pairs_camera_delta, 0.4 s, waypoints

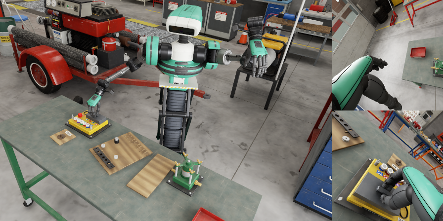R -497 24 1732, -8 85 53, -56 40 -73, 14, tips 15 31 125, 24 60 126, 6 60 126, -10 43 56, -22 41 51. L 404 -198 1187, -7 83 55, -12 -56 82, 96, tips 15 12 123, 21 -106 124, 4 -106 125, -13 -107 122, -28 -104 102. Base. Camera 1103, 7 -83 -55

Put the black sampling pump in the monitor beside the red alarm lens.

R: position x=+1 y=-10 z=-9 rotation rx=+0.0 ry=+0.0 rz=+0.1 grip=+12 thumb thumb_x=+0 thumb_y=-3 thumb_z=+0 index index_x=+0 index_y=+6 index_z=+0 middle middle_x=+0 middle_y=+6 middle_z=+0 ring ring_x=+0 ring_y=-2 ring_z=+5 little little_x=+1 little_y=-2 little_z=+7 | L: position x=+0 y=+0 z=+0 | base forward=+0 left=+0 turn_left=+0.0
